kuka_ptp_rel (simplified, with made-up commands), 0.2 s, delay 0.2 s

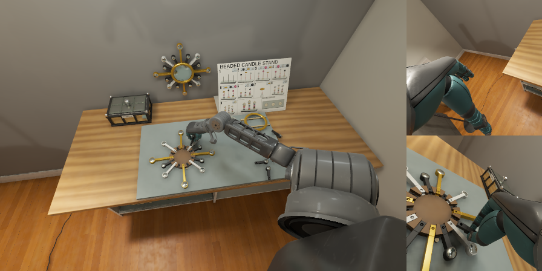R joints -21 34 24 97 53 -46 -28, 436 -537 63, 14 -6 -99, 99 8 14, 0, tips 15 36 125, 16 57 126, 6 45 65, -10 42 57. L joints 77 37 -58 111 53 -100 60, 548 119 443, 0 0 -100, -100 0 0, 96, tips 15 12 123, 21 -106 124, 4 -106 125, -13 -107 122. Torso joints 539. Base. Head -68 54. Camera 188 -68 814, 22 -55 -81, -93 -38 0

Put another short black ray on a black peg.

R: PTP_REL {A1 0.86, A2 0.12, A3 -0.69, A4 -0.71, A5 0.11, A6 0.15, A7 -0.43}
R: GRIP(0.3)
L: PTP_REL {A1 0.02, A2 -0.02, A3 0.00, A4 -0.05, A5 -0.01, A6 0.02, A7 -0.03}
